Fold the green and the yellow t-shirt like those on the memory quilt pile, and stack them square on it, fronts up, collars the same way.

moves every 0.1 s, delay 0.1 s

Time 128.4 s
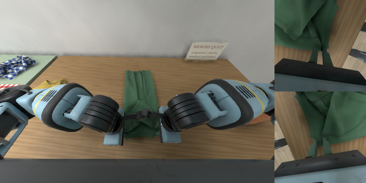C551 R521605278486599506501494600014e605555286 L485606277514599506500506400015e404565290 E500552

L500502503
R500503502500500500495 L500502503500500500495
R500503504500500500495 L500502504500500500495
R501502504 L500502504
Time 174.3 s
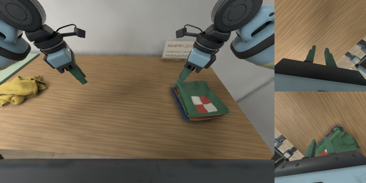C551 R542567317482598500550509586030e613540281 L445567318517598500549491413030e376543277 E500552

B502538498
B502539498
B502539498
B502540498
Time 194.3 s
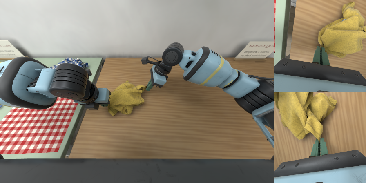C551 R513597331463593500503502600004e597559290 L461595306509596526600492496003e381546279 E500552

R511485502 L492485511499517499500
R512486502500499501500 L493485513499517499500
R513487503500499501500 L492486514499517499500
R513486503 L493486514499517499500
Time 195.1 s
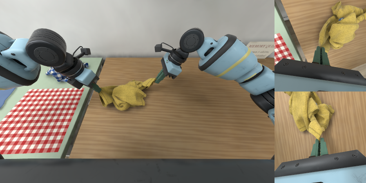C551 R525584333459591499500501600004e605554286 L454581318523596513583487446003e376541274 E500552

R513484501 L498486511500517499500
R514483501501500501500 L499485511502517498500
R514483500500500502500 L499485510503516497500e501494501
R514483500e510490495 L500483510504516497500
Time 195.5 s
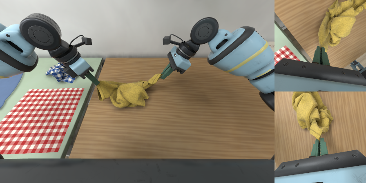C551 R531577333457590499500501600004e609551285 L454575323529595508566486426003e377539275 E500552

R514482500500500501500 L500483510504516497500
R514481500500500501500 L500484509504517496500
R514481500500500502500 L500484509504516496500
R515481500 L500483508504516497500
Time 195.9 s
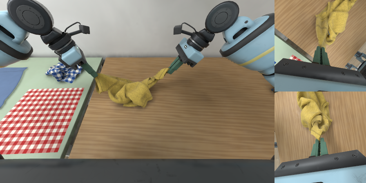C551 R537568333455589500500500600004e612547282 L454567327536593505545488412003e378538276 E500552

R516481500500500501500 L500483508504516497500
R515481500 L501483507503516497500
R514482500500500501500 L501485506503515497500
R510486501 L500488504503511498500
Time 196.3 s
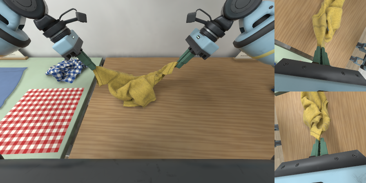C551 R543560333454589500500500600004e615544281 L454560330541591501522491403003e381537279 E500552

R506491500 L500493502502507499500
R503495500 L500496502
hold
hold
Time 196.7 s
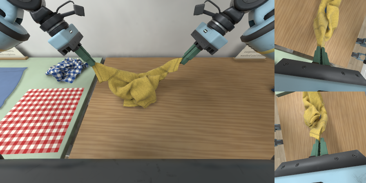C551 R545557334454589500500500600004e615543280 L454558331542591500516493402003e382536280 E500552

hold
hold
hold
hold
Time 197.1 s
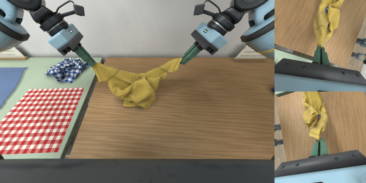C551 R545557334454589500500500600004e615543280 L454558331542591500516493402003e382536280 E500552

hold
hold
hold
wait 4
R501494500500500502500 L498494501501501498500e498496498
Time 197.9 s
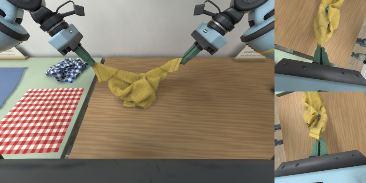C551 R545557334454589500500500600004e615543280 L454558331542591500516493402003e382536280 E500552

R503487500501500503500 L496486502502502496500e496495496
R506475500502500505500 L493474503504504493500e496494496
R508465500502501508500 L491465504506506491500e495493495
R509459500503501509500e506488494 L490459504508506490500
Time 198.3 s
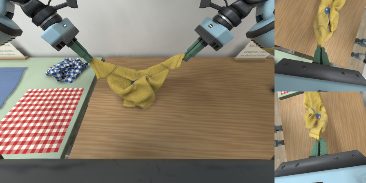C551 R547549334449586502500498600004e617540279 L452550332549587502511496401003e380533278 E500552

R508458500504500509500e504485496 L490457503508506489500
R508456500504501509500 L491455502507505489500
R508458500503501509500 L491457501506503490500
R508455500504501509500 L492455501506501491500
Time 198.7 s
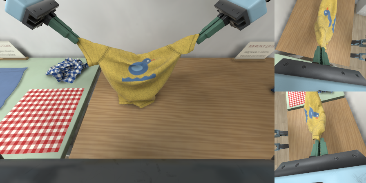C551 R550534334439579506502494600004e618536278 L448534334561579506504505400003e378531276 E500552

R507456500505501508500 L493456501505499492500
R507457500505501508500 L494457500504499492500
R506460500504501507500 L495460499504499493500
R504470500503501505500e498487499 L496470499503499495500
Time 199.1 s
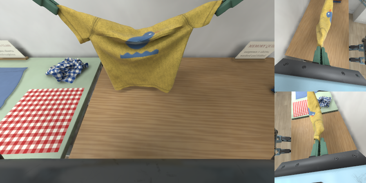C551 R554514334429570512505488599004e617530278 L445514334570570512505512401003e379526276 E500552

R502480500502501504500e500490498 L498480499502499496500
R501490500 L499491500
hold
hold
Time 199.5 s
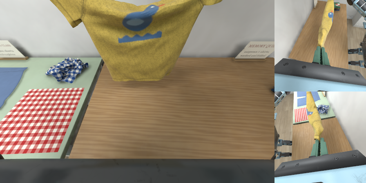C551 R555505334426565515507485599004e617526278 L443505334574565515507515401003e380523276 E500552

hold
L500500500
hold
hold
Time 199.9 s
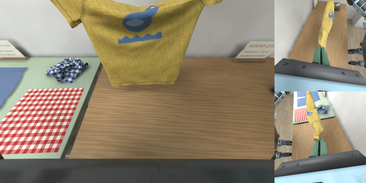C551 R555505334426565515507485599004e617526278 L443505334574565515507515401003e380523276 E500552

hold
hold
R501500500
hold
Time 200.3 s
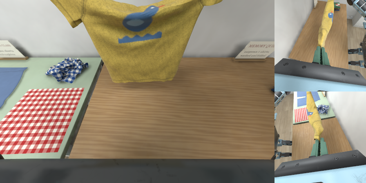C551 R555505334426565515507485599004e617526278 L443505334574565515507515401003e380523276 E500552

hold
hold
hold
hold
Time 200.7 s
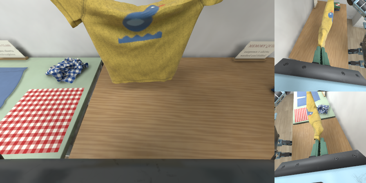C551 R555505334426565515507485599004e617526278 L443505334574565515507515401003e380523276 E500552

hold
hold
hold
hold
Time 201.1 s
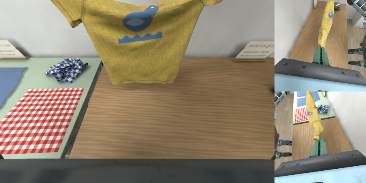C551 R555505334426565515507485599004e617526278 L443505334574565515507515401003e380523276 E500552

hold
hold
hold
hold
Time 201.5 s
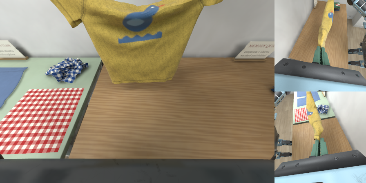C551 R555505334426565515507485599004e617526278 L443505334574565515507515401003e380523276 E500552

hold
hold
hold
hold
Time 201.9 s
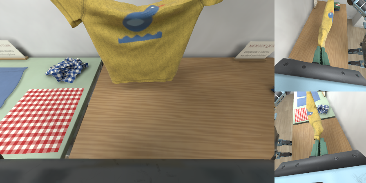C551 R555505334426565515507485599004e617526278 L443505334574565515507515401003e380523276 E500552

hold
hold
hold
hold
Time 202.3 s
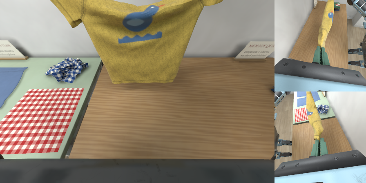C551 R555505334426565515507485599004e617526278 L443505334574565515507515401003e380523276 E500552

hold
hold
hold
hold
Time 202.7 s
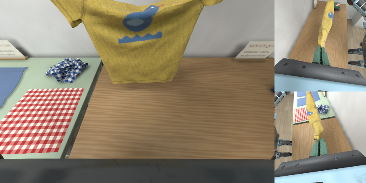C551 R555505334426565515507485599004e617526278 L443505334574565515507515401003e380523276 E500552

hold
hold
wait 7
B500499500
B500496500
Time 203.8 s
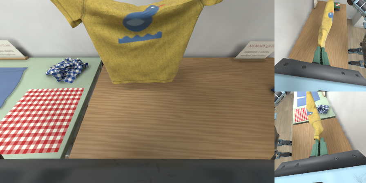C551 R555505334426565515507485599004e617526278 L443505334574565515507515401003e380523276 E500552

B501492500
B501488500
B501485500
B501483500
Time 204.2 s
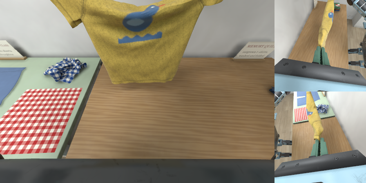C551 R555505334426565515507485599004e617526278 L443505334574565515507515401003e380523276 E500552

R500500500 B502480500
B502477500
B502474500
B503471500
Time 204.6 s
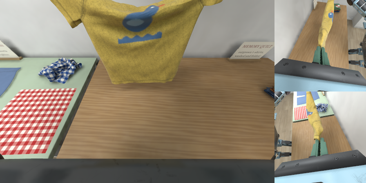C551 R555505334426565515507485599004e617526278 L443505334574565515507515401003e380523276 E500552

B503469500
B503467500
B503466500
B503465500
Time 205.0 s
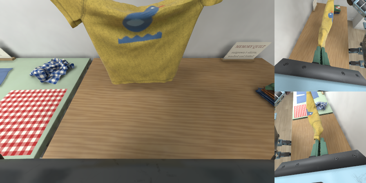C551 R555505334426565515507485599004e617526278 L443505334574565515507515401003e380523276 E500552

B503463500
B503462500
B503461500
B503461500
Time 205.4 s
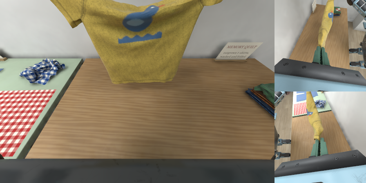C551 R555505334426565515507485599004e614526278 L443505334574565515507515401003e378523276 E500552

B503461500
B503462500
B503462500
B503463500
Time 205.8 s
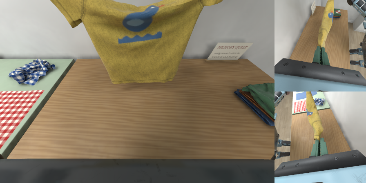C551 R555505334426565515507485599004e617526278 L443505334574565515507515401003e380523276 E500552

B503464500
B503465500
B503467500
B503469500
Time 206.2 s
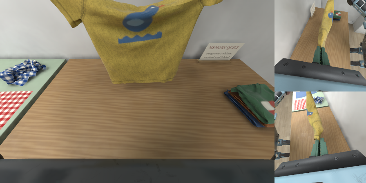C551 R555505334426565515507485599004e615526278 L443505334574565515507515401003e378523276 E500552

B503471500
B502474500
B502476500
B502479499
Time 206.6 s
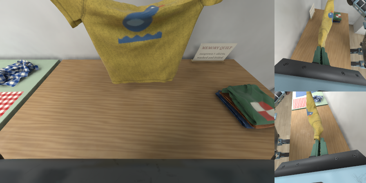C551 R555505334426565515507485599004e616526278 L443505334574565515507515401003e380523276 E500552

B501482500
B501485500
B501488500
B501491500
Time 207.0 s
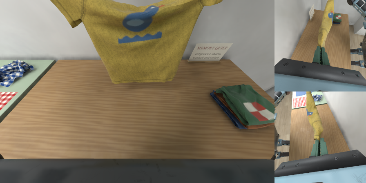C551 R555505334426565515507485599004e616526278 L443505334574565515507515401003e379523276 E500552

B501495500
hold
hold
hold
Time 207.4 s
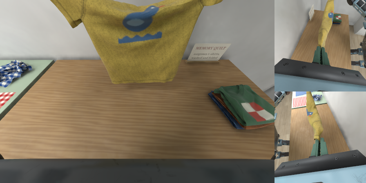C551 R555505334426565515507485599004e617526278 L443505334574565515507515401003e380523276 E500552

hold
hold
hold
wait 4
R499501504501500500500 L499501504501500500500
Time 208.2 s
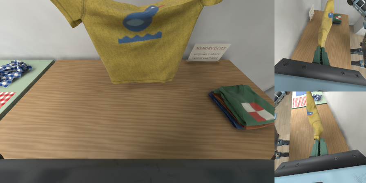C551 R555505334426565515507485599004e617526278 L443505334574565515507515401003e380523276 E500552

R498503509502501499500 L498503509502499500500
R496506517504502499500 L497506517503498501500
R495508524505503499500 L496509524505498502500
R495510528506503499500 L496510528506497502500
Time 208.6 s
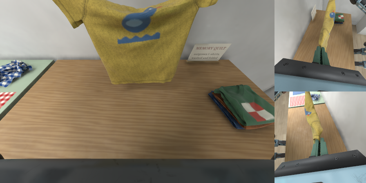C551 R553507341427565520509480598004e614527280 L442507340573566520509520402003e382524278 E500552

R496511529507503498500 L496511529506497501500
R497511529506503498500 L498511529506497501500
R498510529505503498500 L499511529506497502500
R499511529505503498500 L500510529505497502500e509498507
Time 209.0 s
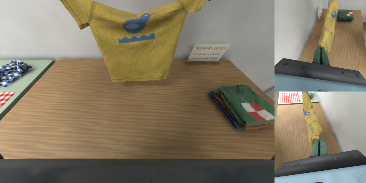C551 R552512353430565528512472595004e610528283 L441512353570565529512529405003e385525281 E500552

R500511528505503498500 L499511528505497502500
R500511528505502498500 L499511528505498502500
R500512528505502498500 L500512528504498502500
R500512527504503498500 L501512528504497502500
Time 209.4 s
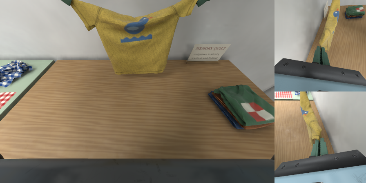C551 R552517366433565535514465593004e605528287 L441517365567565535514535407003e390525285 E500552

R501511525504503498500 L500511525504497502500
R501508519503502498500 L500508518503498501500
R500505512502501499500e495496502 L500504512502499501500
R500502505 L500502506
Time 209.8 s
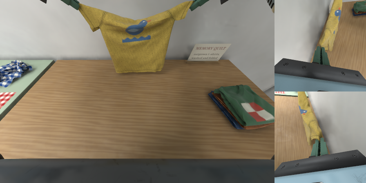C551 R552521374435565539515461591004e601527289 L441521374565565539516539409003e395525287 E500552

R501500501
R501499500501500500500
R500500499
R500504496499500500500 L500504497
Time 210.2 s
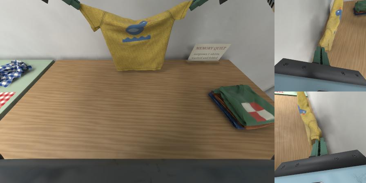C551 R552521374435565540515460590004e601527289 L441521374564565540516540410003e395525288 E500552

R500509493498500500500 L500509492499500500500
R500517486497499499500 L500517485497501501500e484510492
R500523479496498498500 L499523480495502502500e481513490
R500526475495498498500 L500526475494502502500e480514487
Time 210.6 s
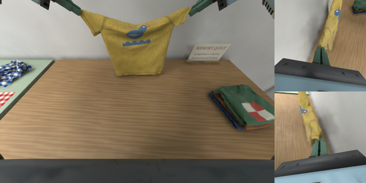C551 R552528368436568537514463592004e607532286 L441528368564568536514536408003e389530284 E500552

R500525473494498498500 L500525473495502502500
R500525471494498498500 L499525471495502502500
R500523470495498498500 L499523470494502502500
R500522470495498498500 L500523469494502502500
